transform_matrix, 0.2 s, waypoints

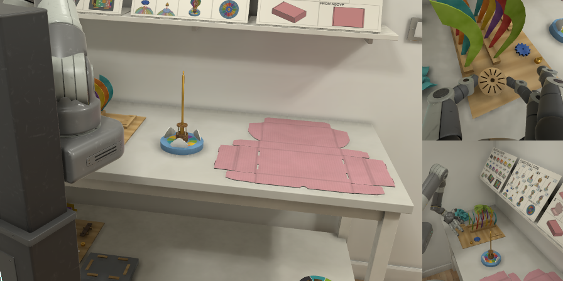R 331 377 72, 71 -5 -70, -4 -100 3, 55, tips 0 -41 176, 30 100 174, 0 37 178, -30 101 174. Base. Camera -609 -752 666, 80 45 -41, 51 -86 5
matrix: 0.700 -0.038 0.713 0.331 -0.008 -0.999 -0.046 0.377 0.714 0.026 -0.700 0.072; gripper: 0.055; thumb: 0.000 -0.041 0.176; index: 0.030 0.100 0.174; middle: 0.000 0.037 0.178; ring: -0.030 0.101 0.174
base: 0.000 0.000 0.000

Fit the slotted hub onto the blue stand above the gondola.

matrix: 0.683 -0.279 0.676 0.338 -0.184 -0.960 -0.210 0.352 0.707 0.019 -0.707 0.095; gripper: 0.039; thumb: 0.000 -0.034 0.175; index: 0.030 0.096 0.175; middle: 0.000 0.027 0.176; ring: -0.030 0.099 0.175
